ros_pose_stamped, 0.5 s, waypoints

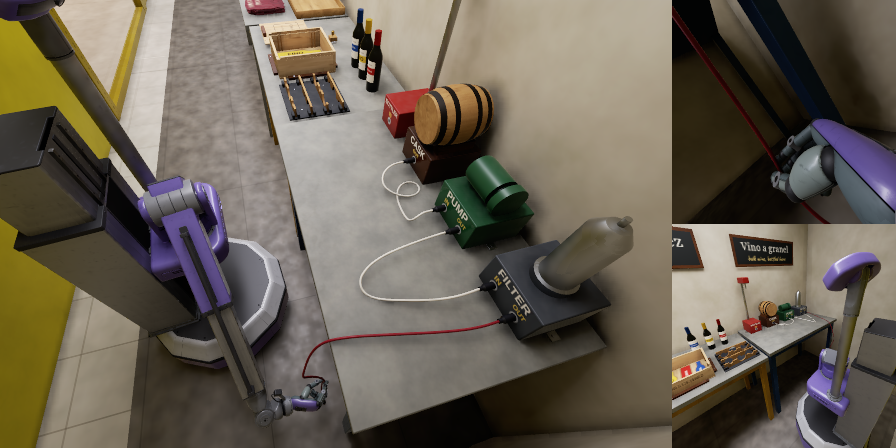R 332 -540 245, 78 56 -28, 59 -81 4, 4, tips 15 39 123, 24 60 122, 7 55 124, -9 31 78, -18 32 70. Base. Camera 295 -737 1522, 22 55 -80, 94 -35 1
pose: {position: {x: 0.3317, y: -0.5405, z: 0.2448}, orientation: {x: -0.756, y: -0.259, z: -0.575, w: 0.173}}
gripper: {position: 0.0036}
thumb: {thumb_x: 0.0152, thumb_y: 0.0386, thumb_z: 0.1228}
index: {index_x: 0.0236, index_y: 0.0595, index_z: 0.1219}
middle: {middle_x: 0.0066, middle_y: 0.0548, middle_z: 0.1242}
ring: {ring_x: -0.0088, ring_y: 0.0314, ring_z: 0.0785}
little: {little_x: -0.0181, little_y: 0.0321, little_z: 0.0703}
base: {forward: 0.0000, left: 0.0000, turn_left: 0.000}

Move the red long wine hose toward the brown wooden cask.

pose: {position: {x: 0.3245, y: -0.5438, z: 0.2527}, orientation: {x: -0.771, y: -0.245, z: -0.567, w: 0.157}}
gripper: {position: 0.0000}
thumb: {thumb_x: 0.0175, thumb_y: 0.0639, thumb_z: 0.1115}
index: {index_x: 0.0220, index_y: 0.0516, index_z: 0.1199}
middle: {middle_x: 0.0044, middle_y: 0.0387, middle_z: 0.1170}
ring: {ring_x: -0.0086, ring_y: 0.0297, ring_z: 0.0720}
little: {little_x: -0.0160, little_y: 0.0300, little_z: 0.0625}
base: {forward: 0.0000, left: 0.0001, turn_left: 0.000}
